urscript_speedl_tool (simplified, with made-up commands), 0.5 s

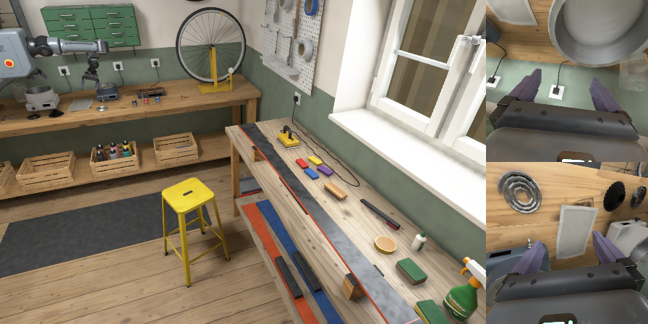R -1287 821 2350, -39 92 -9, -77 -38 -51, 94. L -1685 743 2368, 1 77 64, -99 7 -8, 94. Base. Camera 1877, 0 56 83, 100 0 0

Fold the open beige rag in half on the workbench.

right: speedl(in_tool([-0.079, 0.106, 0.114, -0.08, 0.14, -0.73]), a=5)
right: rq_move(0)
left: speedl(in_tool([0.000, 0.000, 0.000, 0.00, 0.00, 0.00]), a=5)
left: rq_move(0)
set_base([0.000, 0.000, 0.000])
